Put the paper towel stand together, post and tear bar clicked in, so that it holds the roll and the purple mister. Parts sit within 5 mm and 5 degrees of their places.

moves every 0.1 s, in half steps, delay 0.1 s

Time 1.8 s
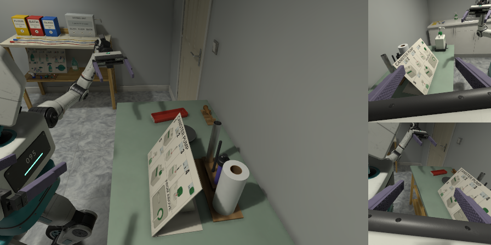C536 R418604339518530594598494483128e397651244 L433603467548527416413502451128e364648507

hold
R500496500 L500496500
R500488500e500488500 L500488500e500488500
R500478500e498478499 L500478500e500478500
R500468500e498468499 L500468500e500468500
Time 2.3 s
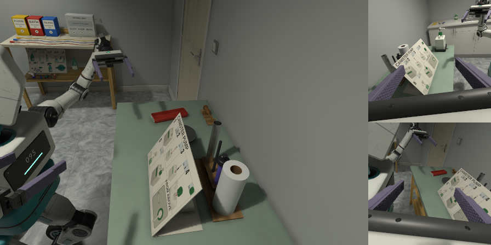C536 R418602339518530594598494483128e397650244 L433601467548527416413501451128e364647508

R500458500e502458501 L500458500e500458500
R500448500e504450502 L500448500e500448500
R500448500e504448502 L500448500e500448500
R500452500e502452501 L500452500e500452500
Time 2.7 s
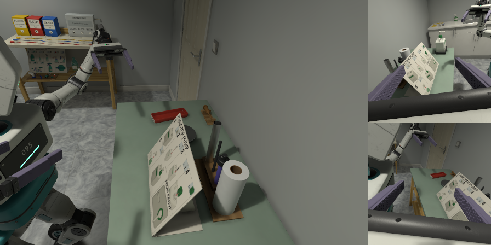C536 R418592339518530594598494483128e398641244 L433591467547527416413502451128e364638508

R500456500e498456499 L500456500e500456500
R500456500e498456499 L500454500e500456500
R500456500e500456500 L500456500e500456500
R500456500e500456500 L500456500e500458500
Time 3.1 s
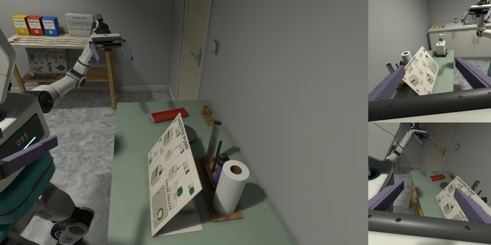C536 R418582339518530594598494483128e398631244 L433581467548527416413502451128e364627508

R500456500e500456500 L500458500e500458500
R500456500e500458500 L500458500e500458500
R500458500e500458500 L500458500e500458500
R500460500e500460500 L500460500e500460500
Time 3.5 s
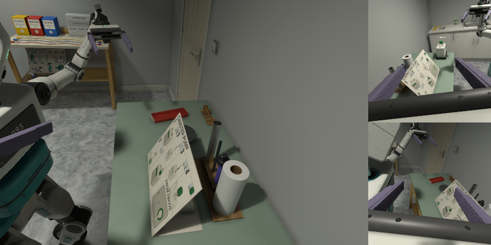C536 R418572339518530594598494483128e398621244 L433572467548527416413502451128e364618508

R500462500e498462499 L500462500e500462500
R500460500e498462499 L500460500e500462500
R500460500e500460500 L500460500e500460500
R500460500e500460500 L500460500e500460500
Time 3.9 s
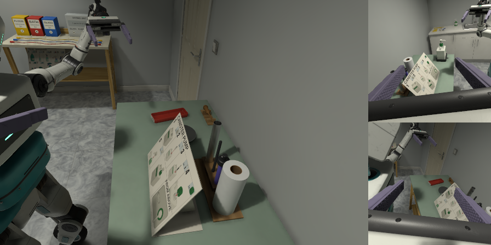C536 R418563339518530594598494483128e398612244 L433563467548527416413502451128e364609508

R500462500e500462500 L500462500e500462500
R500466500e498466499 L500466500e500466500
R500476500e494476498 L500476500e501476498
R500488500e493488497 L500488500
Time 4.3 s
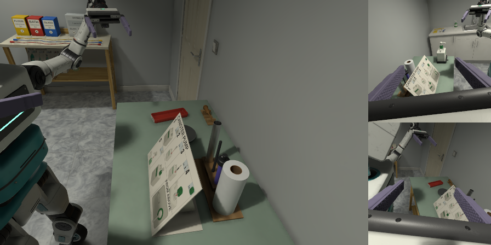C536 R418556339518530594598494483128e398604244 L433555467548527416413502451128e364601508

Re496498498
hold
hold
B501500500
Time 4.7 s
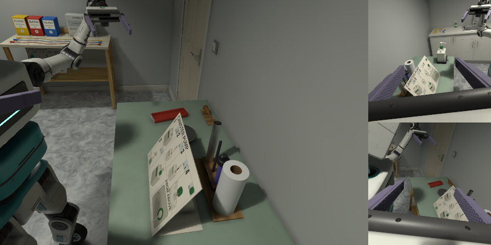C536 R418555339518530594598494483128e397603243 L433555467548527416413502451128e364600507

B510500500
B525500501
B540500501
B550500501
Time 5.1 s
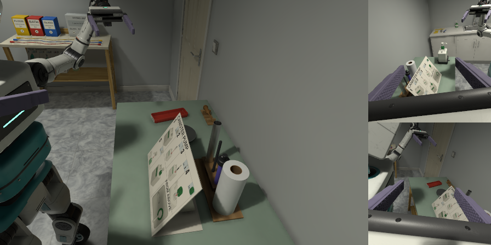C536 R424555339518530594598494483128e401602243 L439554467548527416413502451128e368600507

B554500501
B551500501
B543500501
B530500500
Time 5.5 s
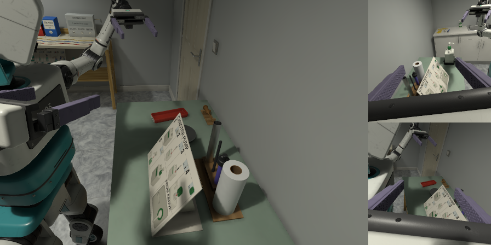C536 R448555339517530594599494484128e424602243 L462555467548527416413501451128e390600507

B514500500
hold
hold
hold
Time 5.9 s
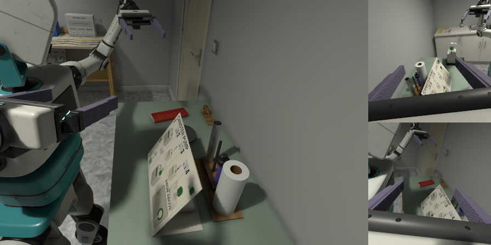C536 R453555339517530594599494484128e433603244 L468554467548527416413502451128e398599507

hold
hold
hold
hold
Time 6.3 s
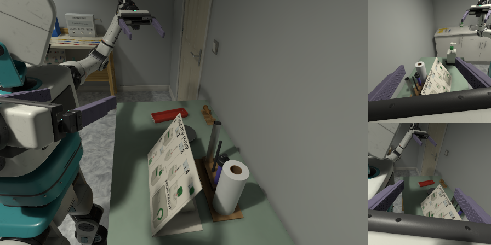C536 R453555339517530594599494484128e432602244 L467554467548527416413502451128e398600507

L502502501
L506504502499498502500
L509508504498498506500
L515514506494496509500
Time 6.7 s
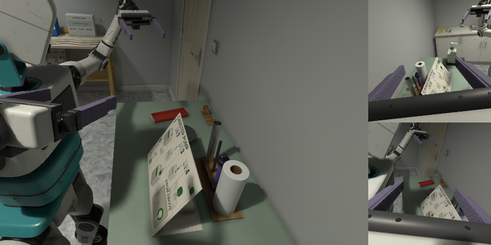C536 R453555339517530594599494484128e432602244 L468555468548527417413501450128e398600507

L521520506494494510500e510514497
L527526509493494512500e514516497
L531530508491492516500e514514497
L538536507490492520500e517516496
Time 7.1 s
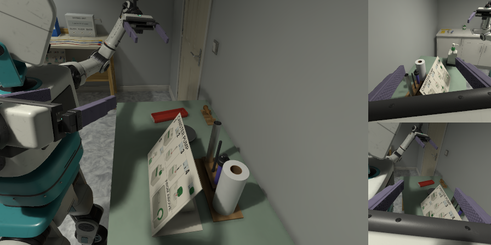C536 R453555339517530594599494484128e432602244 L473560469549527417416490447128e399602507

L543542505491492522500e519518495
L549548502490490524500e522520494
L552552500489490526500e523522492
L554558494491490527500e527520492
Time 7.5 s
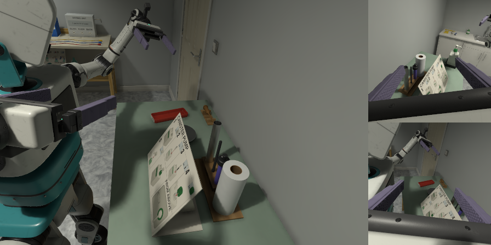C536 R453555339517530594599494484128e432602243 L483569470550529418423472443128e403606506

L557562487492492529500e532520489
L561564477492492531500e538520487
L561564471494492532500e540518486
L563566463498492532500e545514484
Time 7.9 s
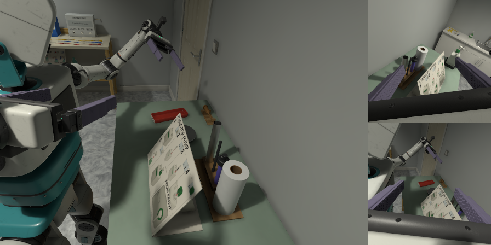C536 R453555339517530594599494484128e432602243 L496583466547535419435452441128e410610504

L561566456500492532500e548510483
L560566447502492531500e549506481
L560566442505492530500e551502480
L557564439510494530500e552496478
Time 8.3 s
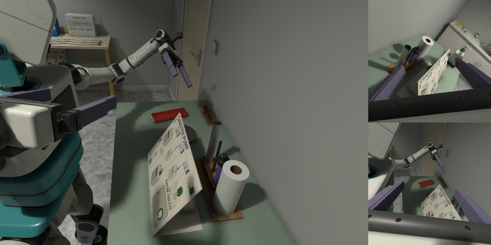C536 R453555339517530594599494484128e432602243 L509597456541547422452438438128e421612500

L552560437512494529500e553490476
L549556438515492526500e553482476
L544554440521490522500e551480475
L542550444523490518500e549476475
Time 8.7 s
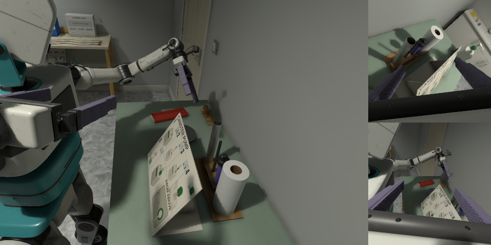C536 R453555339517530594599494484128e432602243 L520611442533562429468437429128e433610494

L540544449524490516500e547470474
L537538457527488513500e543466474
L533532466529488509500e541464473
L532528474530488506500e533460477
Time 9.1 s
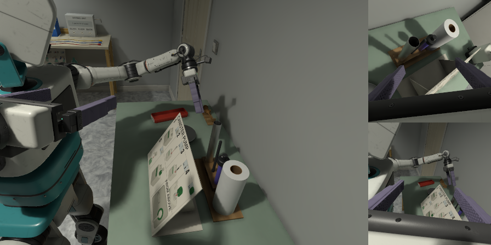C536 R453555339517530594599494484128e432602243 L529620432530578446481449416128e444604488

L531522482529486503500e531460476
L530516490530486501500e529456475
L529510497529486499500e524456477
L529504503528486496500e521462480
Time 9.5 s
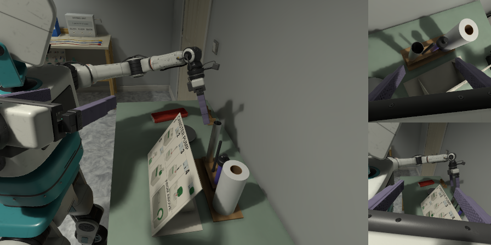C536 R453555339517530594599494484128e432602243 L535624428532589468491469405128e451595483

L527500507525488493500e516462481
L523498512522488494500e510464485
L521494513520488493500e510468485
L520492515518490492500e510476485
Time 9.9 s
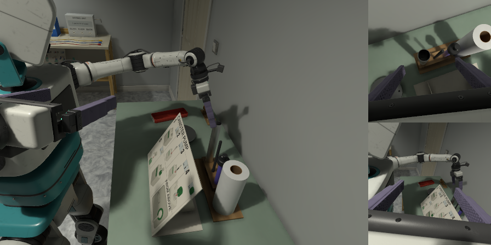C536 R453555339517530594599494484128e432602243 L541624430538592488500487401128e455586478

L516490513516492493500e507478488
L513492512513494494500e504478491
L510492508510496496500e503484493
L506494507506496496500e502490496
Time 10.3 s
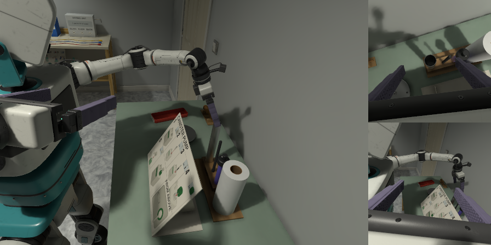C536 R453555339517530594599494484128e432602243 L544622433543590500505498400128e457581476

L505498504503498499500
hold
L500500500
hold
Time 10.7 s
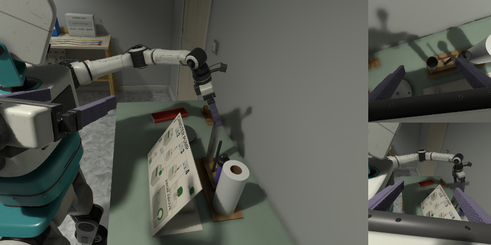C536 R453555339517530594599494484128e432602243 L545622434544590503506500400128e457580475

hold
hold
L500500500500500500460
L500500500500500500460
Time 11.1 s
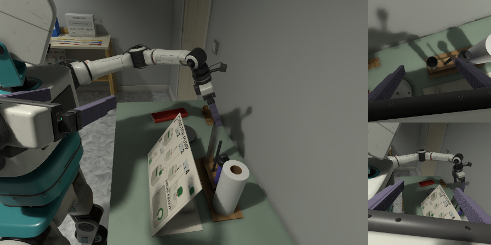C536 R453555339517530594599494484128e432602243 L545622433544590503506500400128e457580475

L500500500500500500460
hold
L500500500500500500460
L500500500500500500479
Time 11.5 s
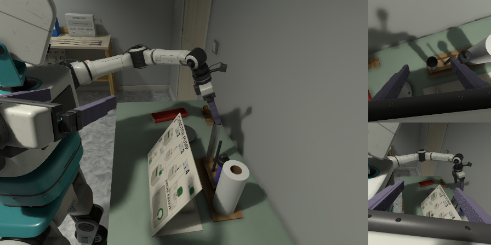C536 R453555339517530594599494484128e432602243 L545622433544590503506500400094e457580475

hold
hold
hold
L503512499
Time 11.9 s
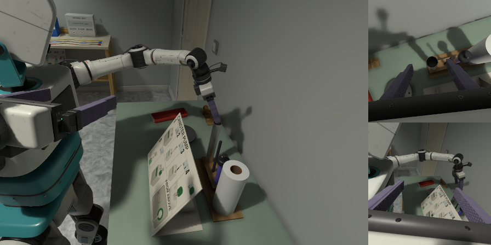C536 R453555339517530594599494484128e432602243 L545622433544590503506500400083e457580475

L507526499
L516554498
L523576496
L523584496
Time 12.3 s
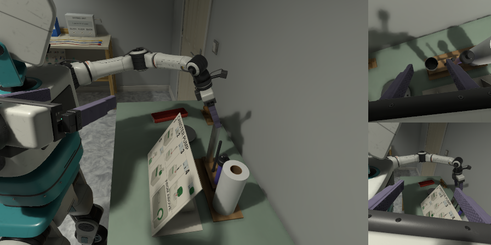C536 R453555339517530594599494484128e432602243 L547630433543590503506500400083e458582474

L521576496
L516556498
L512534498
L505516498
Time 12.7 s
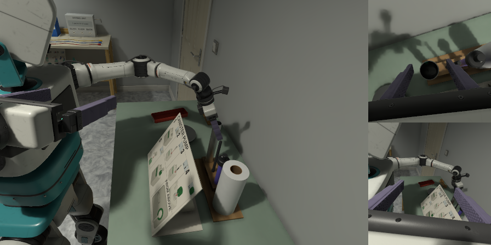C536 R453555339517530594599494484128e432602243 L552644432543590503506500400083e460589472

hold
L500500500
L500500500501500498460
L500500500500500500460
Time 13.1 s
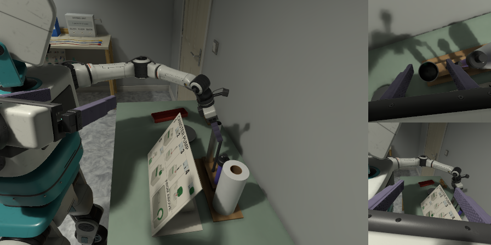C536 R453555339517530594599494484128e432602243 L552646432544590503506500400083e460590472

L500500500500500500460
L500498500
L500498500500500500460
L500500500500500500460
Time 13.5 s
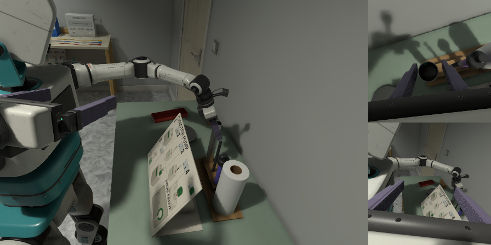C536 R453555339517530594599494484128e432602243 L552646432544590503506500400049e460590472

L500500500500500500460
L500500500500500500460
hold
hold
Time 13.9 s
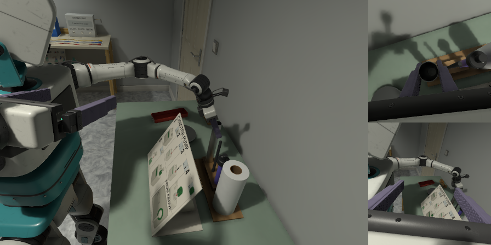C536 R453555339517530594599494484128e432602243 L552646432544590503506500400036e460590472

L500484500
L499462502
L493430506
L481412514
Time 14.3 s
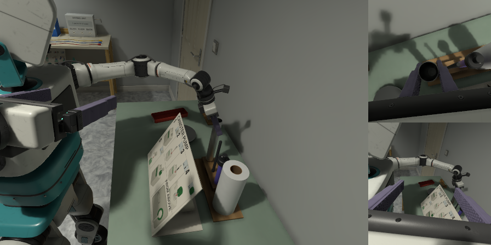C536 R453555339517530594599494484128e432602243 L552640433544590503506500400036e460589472

L461418532
L440438551500498500500
L424460564
L418474570500498500500
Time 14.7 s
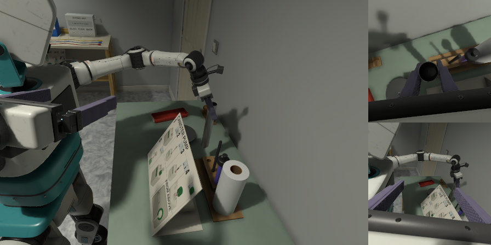C536 R453555339517530594599494484128e432602243 L542625441544590503507500400036e454582479

L415488571499496502500
L413496571e421502563
L413506571e411508561
L415516571500498500500e407512553
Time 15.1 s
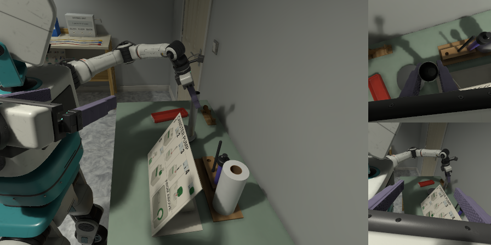C536 R453555339517530594599494484128e432602243 L524622456544590504509500400036e438583494

L415526571
L418532568499498502500
L426532561501498503500
L435528554501498503500
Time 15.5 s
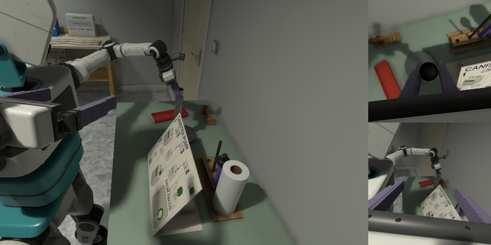C536 R453555339517530594599494484128e432602243 L506628471545589504510500401036e416586505

L455520538
L473512524499498502500
L487506510
hold
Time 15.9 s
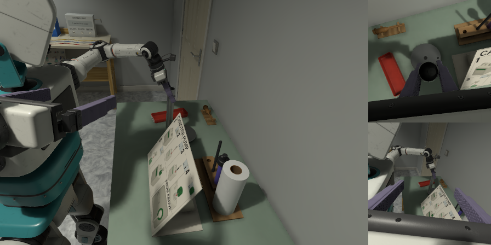C536 R453555339517530594599494484128e432602243 L497632478544590505512500401036e403589508

hold
L500498500
hold
hold
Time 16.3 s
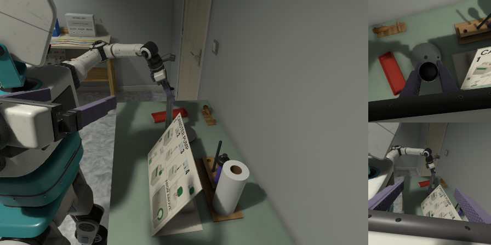C536 R453555339517530594599494484128e432602243 L497632478543590505512500401036e402589508

L512500507
L529502514
L551506523
L569508532501500498500
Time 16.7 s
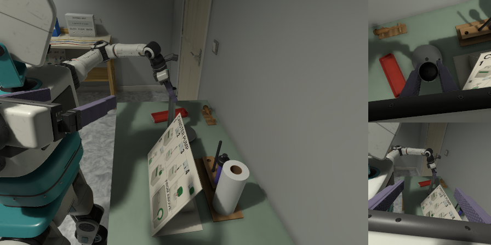C536 R453555339517530594599494484128e432602243 L501632480543590505512500401036e404589507

L571512533
L562518529
L541530521
L521538511
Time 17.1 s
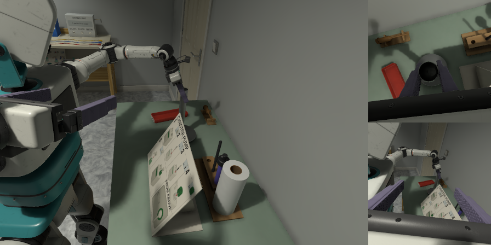C536 R453555339517530594598494484128e432602243 L515636487544590505512500401036e414589505

L507534503
L502520501
L500508500
L500502500
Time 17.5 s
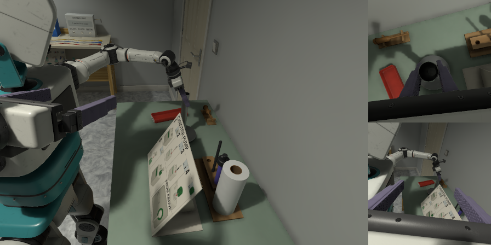C536 R453555339517530594599494484128e432602243 L517642488544590505512500401036e416590505

hold
hold
hold
L498502499
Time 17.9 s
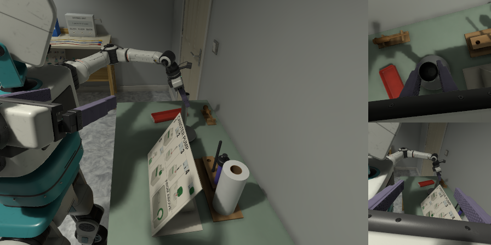C536 R453555339517530594599494484128e432602243 L517642488544590505512500401036e416590505

L496504498
L496508498
L498510499
L499512502
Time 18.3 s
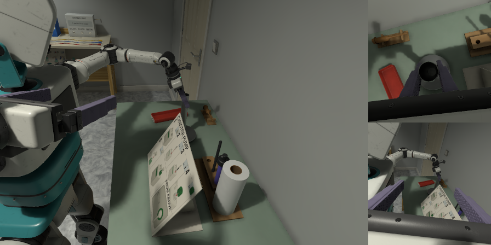C536 R453555339517530594599494484128e432602243 L517644488544590505512500401036e415590505

L499510502
L500510500
L500512500
L500512500
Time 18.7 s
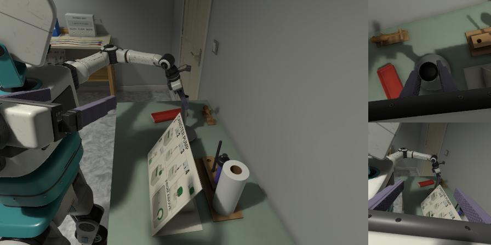C536 R453555339517530594599494484128e432602243 L517646488544590505512500401036e415591505

L500510500
L500510500
L500510500
L500514500
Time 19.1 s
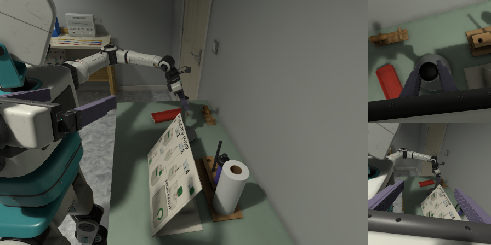C536 R453555339517530594599494484128e432602243 L517648488544590505512500401036e415591505

L500520500
L500524500
L499530502
L499534502
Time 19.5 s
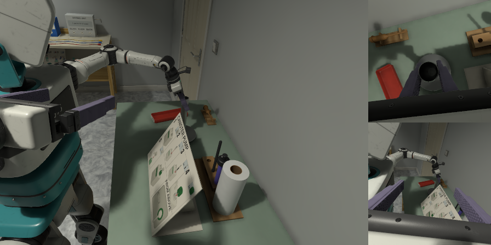C536 R452555338517530594599494484128e432602243 L517648488544589506512500401036e415591505

L497538501e497498503
L497542501
L497548501
L496552500
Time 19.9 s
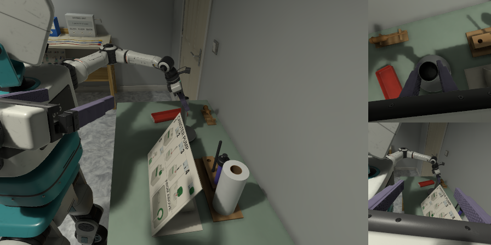C536 R452555338517529594598494484128e432602243 L517648488546589505511500401036e415590505

L503504503499500502500
L503502503
hold
hold
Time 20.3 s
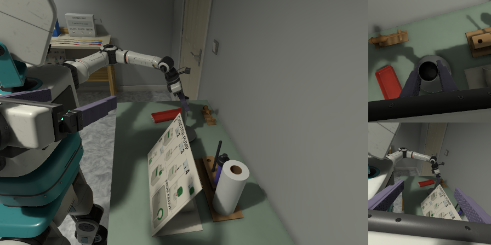C536 R453555339517530594599494484128e432602243 L517649488546588505511500401036e414591505

hold
hold
L504496502
L504490502
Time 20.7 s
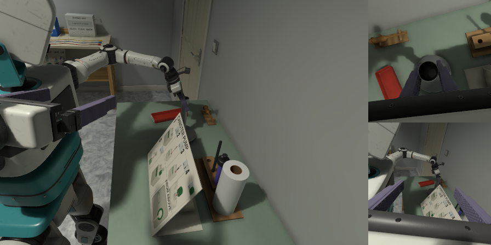C536 R453555339517530594599494484128e432602243 L517649488546588505511500401036e414591505

hold
hold
hold
L504492502
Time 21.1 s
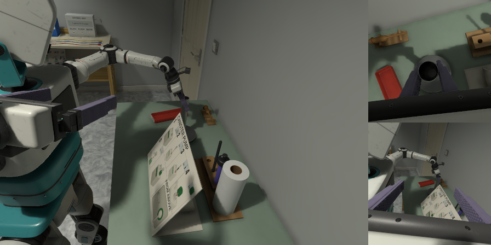C536 R453555339517530594599494484128e432602243 L517649488546589505511500401036e414591505

L504496502499500502517
hold
hold
hold
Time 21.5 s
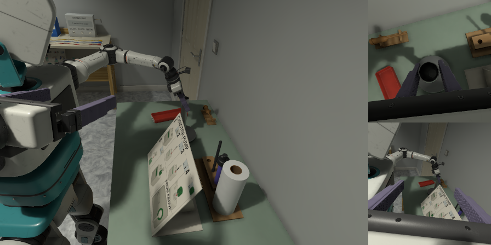C536 R453555339517530594599494484128e432602243 L518648488546588505511500401053e414591505

L500498500
L500484500
L500466500
L500440500
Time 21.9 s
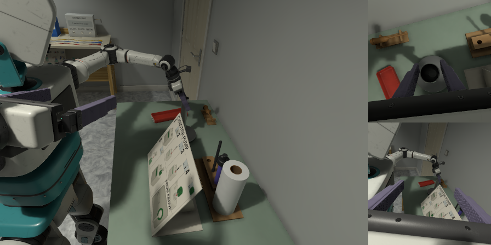C536 R453555339517530594599494484128e432602243 L518646488546589505511500401053e415590505

L501418498
L504412491
L508422480500500500487
L517448457
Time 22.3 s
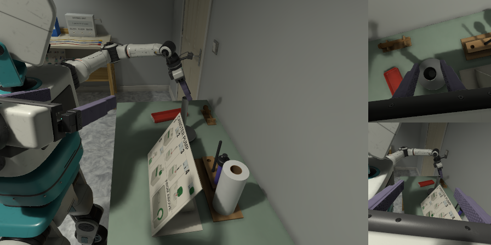C536 R453555339517530594599494484128e432602243 L518629487546589504511499401053e417588505

L528474431
L537494414e558482474
L540506406502502501500e562486469
L541514404
